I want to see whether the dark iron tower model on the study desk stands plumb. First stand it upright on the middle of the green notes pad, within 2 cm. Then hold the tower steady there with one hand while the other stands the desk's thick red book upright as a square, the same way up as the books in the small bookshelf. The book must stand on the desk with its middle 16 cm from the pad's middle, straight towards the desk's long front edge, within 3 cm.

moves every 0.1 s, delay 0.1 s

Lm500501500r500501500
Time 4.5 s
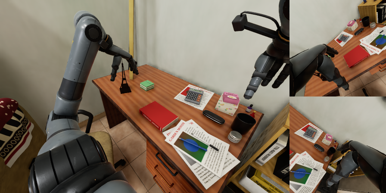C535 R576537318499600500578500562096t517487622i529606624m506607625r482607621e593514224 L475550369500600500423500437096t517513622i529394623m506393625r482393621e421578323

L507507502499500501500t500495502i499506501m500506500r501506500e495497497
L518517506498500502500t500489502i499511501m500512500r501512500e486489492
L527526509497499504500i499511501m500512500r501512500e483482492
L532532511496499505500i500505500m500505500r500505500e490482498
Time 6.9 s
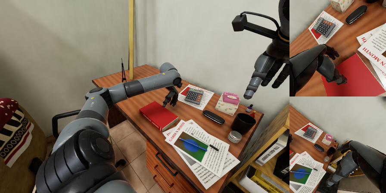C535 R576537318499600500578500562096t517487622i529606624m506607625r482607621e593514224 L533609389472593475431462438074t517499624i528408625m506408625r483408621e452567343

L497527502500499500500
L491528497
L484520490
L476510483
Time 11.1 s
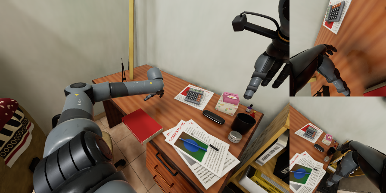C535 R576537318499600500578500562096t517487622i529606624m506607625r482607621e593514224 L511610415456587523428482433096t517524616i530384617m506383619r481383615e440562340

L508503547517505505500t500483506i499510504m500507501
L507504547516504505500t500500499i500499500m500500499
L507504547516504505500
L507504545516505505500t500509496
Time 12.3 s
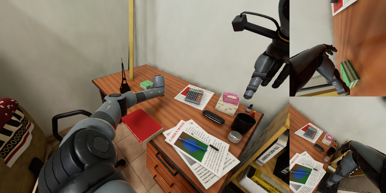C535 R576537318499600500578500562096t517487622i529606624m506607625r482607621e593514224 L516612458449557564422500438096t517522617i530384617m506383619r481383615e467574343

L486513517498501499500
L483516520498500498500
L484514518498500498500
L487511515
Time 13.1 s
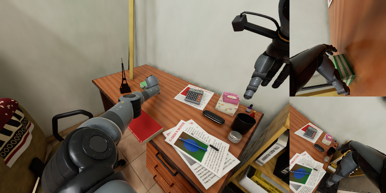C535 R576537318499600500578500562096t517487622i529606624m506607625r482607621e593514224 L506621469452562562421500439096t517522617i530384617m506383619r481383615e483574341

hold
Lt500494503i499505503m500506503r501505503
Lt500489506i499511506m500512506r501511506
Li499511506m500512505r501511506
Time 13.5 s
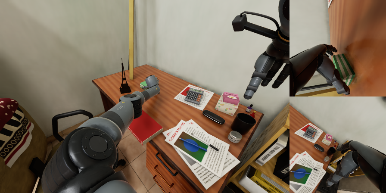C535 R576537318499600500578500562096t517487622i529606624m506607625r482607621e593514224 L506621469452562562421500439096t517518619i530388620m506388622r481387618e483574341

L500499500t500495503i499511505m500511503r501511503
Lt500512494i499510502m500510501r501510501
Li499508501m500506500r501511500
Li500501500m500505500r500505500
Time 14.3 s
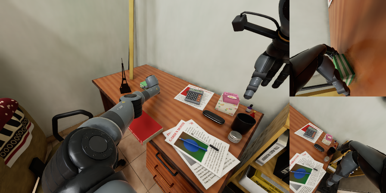C535 R576537318499600500578500562096t517487622i529606624m506607625r482607621e593514224 L506621469452562562421500439091t517515620i528409626m506406624r483405621e483574341

Lt500503499i500496499m500501500
Lt500492502i500505500m500503500r501506500
Lt501473506i499515501m500508500r500501500
Lt501462505i498521500m500511500r500499500
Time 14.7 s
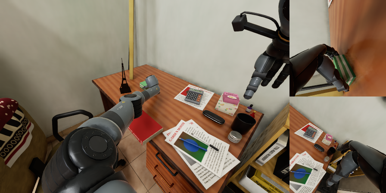C535 R576537318499600500578500562096t517487622i529606624m506607625r482607621e593514224 L506621469452562562421500439086t517511621i528408625m506408625r483409621e483574341

Lm500511499r500503500
L502502495t501467504i498525498m500519498r501507500
L505502487t501473505i498522499m500518498r501512500
L507501478t502477505i498520499m500516499
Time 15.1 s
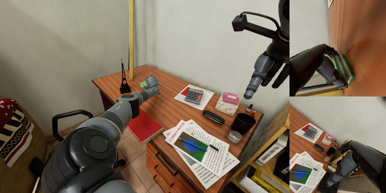C535 R576537318499600500578500562096t517487622i529606624m506607625r482607621e593514224 L507621466452561563421500439085t515510622i528409625m506408625r484414621e476576342

L509501471t502479504i499517499m500513498
L512501465t503465505i498523498m500517498
L515501461t504459505i498525498m500518498e468501497
L516501458t504458504i498526498e473499497
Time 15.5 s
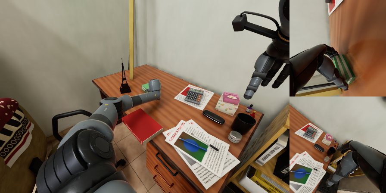C535 R576537318499600500578500562096t517487622i529606624m506607625r482607621e593514224 L513620452452561563420500439087t515513622i528409625m506408625r484419621e459578341

L516501458499499500500
L516501458
L516501458
L517501457
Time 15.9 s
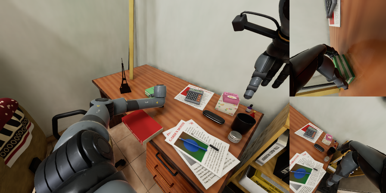C535 R576537318499600500578500562096t517487622i529606624m506607625r482607621e593514224 L520620434452561563421501439087t516511622i528408625m506407625r484419621e451578339

L517500458
L517500458
L517500458
L517500458e500504498
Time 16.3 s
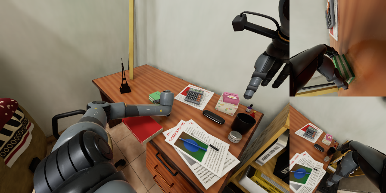C535 R576537318499600500578500562096t517487622i529606624m506607625r482607621e593514224 L528621416452561563421500439087t516511622i528408625m506407625r484419621e449581338

L517500457t504461504i498527498m500519498
L516499458
L516499459
L516500462
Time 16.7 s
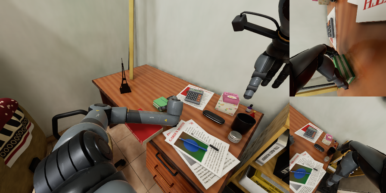C535 R576537318499600500578500562096t517487622i529606624m506607625r482607621e593514224 L535621398452561563421500439087t516511622i528408625m506408625r484419621e451584336

L514499466
L510499475
L505500488
L501500498
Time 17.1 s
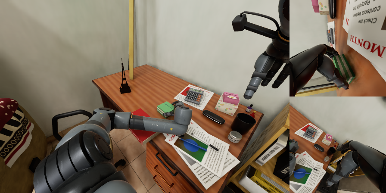C535 R576537318499600500578500562096t517487622i529606624m506607625r482607621e593514224 L539621388452561563421500439087t517511622i528408625m506408625r484419621e454588335

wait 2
Lt502468505i498525499
Lt501476504i499516501m500509499r500498500
Lt501485504i500503502m500503501r499492501
Lt501496501i501492500m500493500r498482501
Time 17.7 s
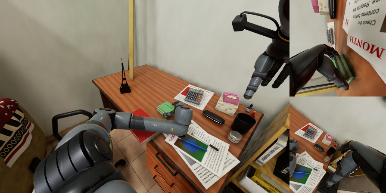C535 R576537318499600500578500562096t517487622i529606624m506607625r482607621e593514224 L539621388452561562421500439088t517511622i528407625m506406625r484417621e454588335

Lt500502500i501490499m500491500r498478500
Lm500491499r499485499
Li500495499m500492499r499491499
Li500496499r500496499
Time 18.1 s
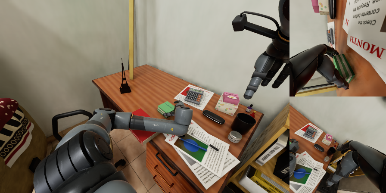C535 R576537318499600500578500562096t517487622i529606624m506607625r482607621e593514224 L539621388452561562421500439096t517512622i529396624m506395625r482396621e454588335

hold
L500499499r500499500
L501489498
L502477497e501491505
L502471497
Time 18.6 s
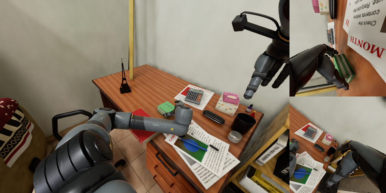C535 R576537318499600500578500562096t517487622i529606624m506607625r482607621e593514224 L540618387452561562421500439096t517513622i529394623m506393624r482393621e455586336

L502471497
L502481498
L501493499
hold
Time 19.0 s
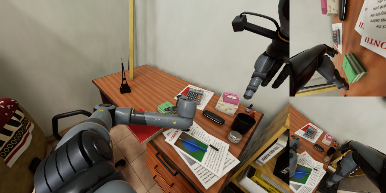C535 R576537318499600500578500562096t517487622i529606624m506607625r482607621e593514224 L540608386452561562421500439096t517513622i529394623m506393624r482393621e456584338

hold
hold
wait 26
R493507500500503504500t500501500i500499500m500499500r500499500 L487495507498498495500t500495501i500501500m500502500r500501500
R487514501501506509500t500506502i499494501m500493500r501493500 L473490514497495490500t500486502i499506501m500507500r501506500
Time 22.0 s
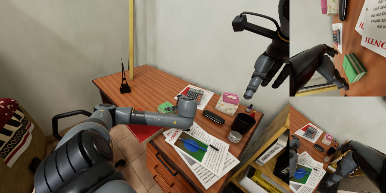C535 R576537318499600500579501562096t517487622i529606624m506607625r482607621e593514225 L540608386452562562421500439096t517513622i529394623m506393624r482393621e453583338

R481519502501508512500t500511502i499489501m500488500r501488500 L463488519496492488500t500481502i499511501m500513500r501512500
R479521502501510514500i499493501m500488500r501489500 L459486522495491486500i499515501m500513500r501511500
R478523501502511515500t500506500i499494500m500495500r500495500 L457485523495490485500t500494500i499513500m500512500r501511500e460483490
R478524501502511515500t500503499i500496500m500496500r500496500 L456485523495490485500t500495500i500503500m500502500r501508500
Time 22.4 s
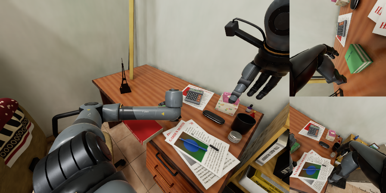C535 R567546319480598504585515551081t517498624i528596625m506595625r483595621e594520227 L524603395459575552430511430071t517495624i528408625m506406624r483405621e437577334

R478524501501510515500t500503500 L455484523495490485500t500485499i499507500m500505500r501506500
R478524501501510515500t500503500 L455485524495490484500t500499500i500502500
R478525501501511515500t500510501i500494501m500496500 L455485524496490485500t500503500
R478525501502511515500t500501500i500499500m500499500 L455484524496490485500r500501500
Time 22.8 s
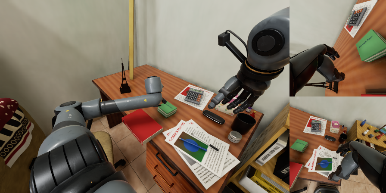C535 R556556320460591511586534538074t517501624i528592625m506592625r483592621e596528230 L505596404472587541444520419058t517488624i527414625m506412624r484412621e423575326

R477524501502510515500 L455484523495490485500
R478524501501510515500 L455485523495490485500
R478524501501511516500m500501500 L455486523496490485500t500501500
R477525501502510515500 L456486523496490485500
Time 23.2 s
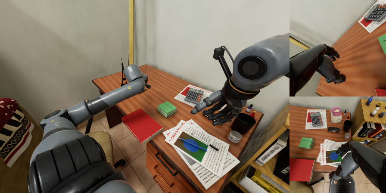C535 R546567321443579521582552525072t517502624i528591625m506591625r483592621e598538231 L486590414489594531462525411063t517493624i527413625m506413624r484413621e418581320

R477525501502510515500 L456485523495490485500
R477525501501511515500 L455485523495490485500
R477525501501511515500 L455486523496491486500
R477525501502510515500 L455486523496491485500e501496504
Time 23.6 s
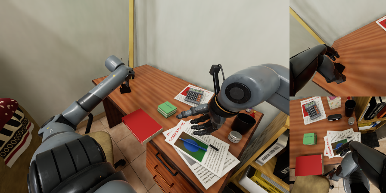C535 R535577322431564533571569514073t517502624i528591625m506592625r483592621e598549231 L467584424507597523481524405063t517493624i527413625m506413624r484413621e419583319

R477525500502510515500 L457486523495490485500
R477525500501510515500 L461486524495490486500
R476525501501511516500 L469488527495490485500
R476525501501511515500 L479490529496490485500
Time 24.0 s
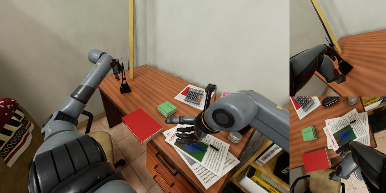C535 R525588323424546546555583506073t517502624i528591625m506592625r483592621e598561230 L450578434527595518500519402063t517493624i527413625m506413624r484413621e421578324

R476525500502510515500e494531496 L487491532496490485500
R476525500502510515500e492533495 L493491533496491485500
R477525501501511515500 L496491533496491486500
R476525501501511515500 L497492532496491487500
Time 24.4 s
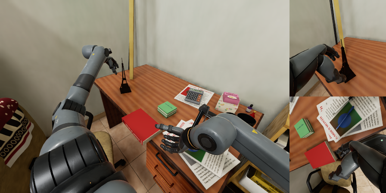C535 R514599324424528559535594501073t517502624i528591625m506592625r483592621e594575228 L445574448547587516517509402063t517493624i527413625m506413624r484413621e430568334

R477526501502511515500 L497493529496491488500
R478528501502511515500 L497493524498493490500
R484533502502512513500 L498494513499496495500
R490538503501513511500
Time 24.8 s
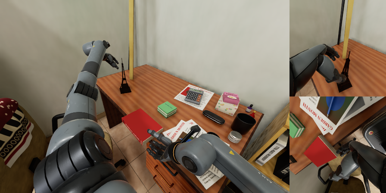C535 R504610325431509572513599499073t517502624i528591625m506592625r483592621e588588225 L444571458560578517528500404063t517493624i527413625m506413624r484413621e442555341

R494538503501512509500 L499499501
R498533503501510507500 L500500501501499501500
R500520502500506504500
hold
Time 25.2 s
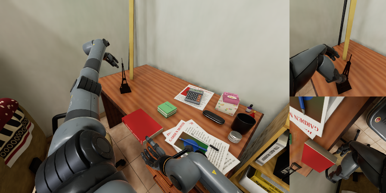C535 R502625327443500582500600500073t517502624i528591625m506592625r483592621e583599220 L444571459559579518529500404063t517493624i527413625m506413624r484413621e442556341

L500499500
hold
hold
hold
L507509501t500495500i499506500m500506500r500505500
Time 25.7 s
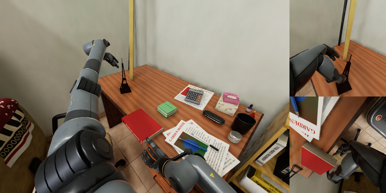C535 R503625327444500583500600500073t517502624i528591625m506592625r483592621e583598220 L444571459559579518529500404063t517493624i527413625m506413624r484413621e442555341

L514519503t500489500i499511500m500511500r501511500
L518525505t500488500i499512500m500512500r501512500
R500500500 L519526506t500489500i499512500m500512500r501512500
L518524505t500490500i499512500m500512500r501512500
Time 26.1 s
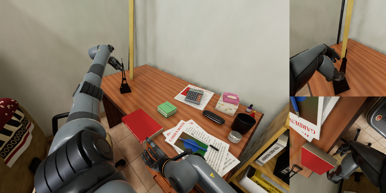C535 R503625327444500583500600500073t517502624i528591625m506592625r483592621e583598220 L451581461559579518529500404039t517482624i526426625m506426624r485425621e444562341

L515519504t500491500i499512500m500512500r501512500
L509511502500501500500t500490500i499506500m500507500r501506500
Lt500494500i500503500m500501500r501506500
Lt501489497i500506498m500502499
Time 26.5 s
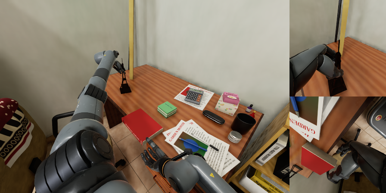C535 R502625327444500583500600500073t517502624i528591625m506592625r483592621e583599220 L455586462559579518529500404023t517474624i525435625m506434625r486436621e446563342

Lt502477492i499515495m500507497r500505498
L500501500t503469486i498520492m500511495r500506498
Lt503469487
Lt504466486i498522492m500513496
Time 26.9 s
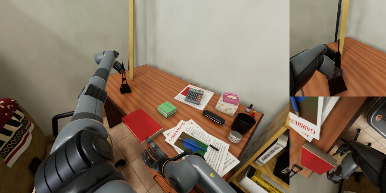C535 R502625327444500583500600500073t517502624i528591625m506592625r483592621e583599221 L455586462559579518529500404020t517473623i525436624m506435624r486437621e446563342

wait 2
Lt504467487i498520492m500511495
Lt503470489i499518493m500510496
Lt503472490i499517494r500504499
Lt503473490i499516494m500509496
Lt503474491
Li499515495m500509497
Lt502475492r500503499
L501498499t503471489i499518493m500510496r500504499
L503485497t504466486i498520492m500512495
L506471495i498521492r500505498
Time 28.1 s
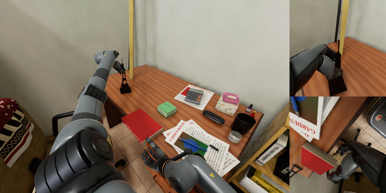C536 R503625327444500583500600500073t517502624i528591625m506592625r483592621e583598220 L456584462559579517529500404020t517473623i525437625m506435625r486438621e445564341

L514464486500504500500t504466486
L524468477500510500500e484503494
L532479472500515499500
L536490469500518499500
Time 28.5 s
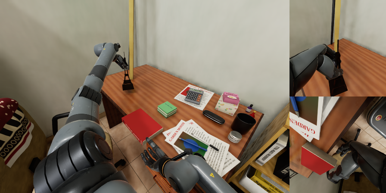C535 R502625327444500583500600500073t517502624i528591625m506592625r483592621e583598221 L465571454560579510516500401020t516473623i525437625m506436625r486438621e440565339

L538495467500519500500
L539495467500519500500
R500500499 L540495466499519499500
L540495466499520499500
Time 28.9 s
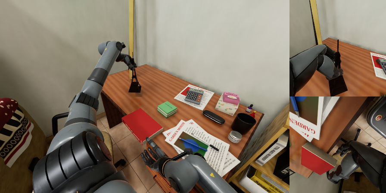C535 R502625327444500583500600500073t517502624i528591625m506592625r483592621e583598220 L482570439561579493489500401020t516473623i525437625m506436625r486438621e438571337

L540494467500520499500
L540494467500520499500
L540495467500520500500
L540495467500519500500
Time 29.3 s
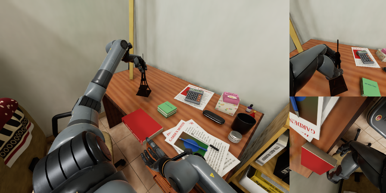C535 R502625327444500583500600500073t517502624i528591625m506592625r483592621e583598220 L499568424556579476461500408020t516473623i525437625m506436625r486438621e440574337

L541494467500519499500e509501503
L541494467500519499500
L541494467500519500500
L541495467500519500500
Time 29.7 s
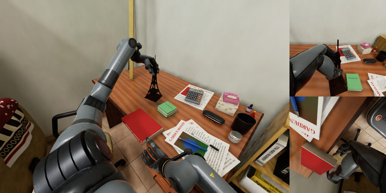C535 R502625327444500583500600500073t517502624i528591625m506592625r483592621e583598220 L517567409547579462437500422020t516473623i525437625m506436625r486438621e445575339

L540497467500519499500
L537500469500517499500
L528509476500511500500
L518517484
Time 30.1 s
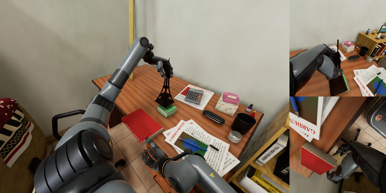C535 R502625327444500583500600500073t517502624i528591625m506592625r483592621e582599220 L532568396537579452421500439020t516473623i525437625m506436625r486438621e452576340

L509514492499501499500
hold
L500499499500500500500
hold
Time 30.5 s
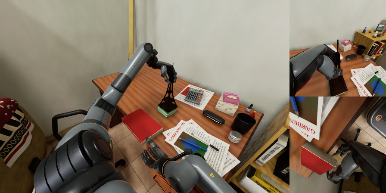C535 R502625327444500583500600500073t517502624i528591625m506592625r483592621e583598220 L534572394537579451420500440020t516473623i525437625m506436625r486438621e453579339

L500500500t505466486r500504499
L500504502
L500507503
L501508502
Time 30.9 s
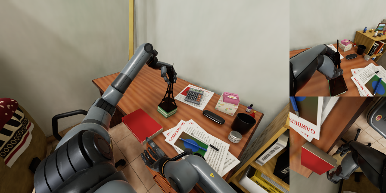C535 R502625327444500583500600500073t517502624i528591625m506592625r483592621e583598220 L534573395537579451420500440020t517473623i525437625m506436625r486438621e453579339

L501506502
L500503501
hold
hold
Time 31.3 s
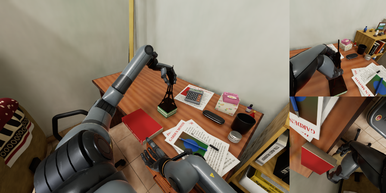C535 R502625327444500583500600500073t517502624i528591625m506592625r483592621e583599221 L534575396537579451420500440020t517473623i525437625m506436625r486438621e453580339

R494501512t500502500i500497500m500497500r500497500
R487502523t500508500i499492500m500492500r501492500
R483502527t500505500i500499500m500496500r501494500
R485502526t500510500i500495500m500498500r501494500
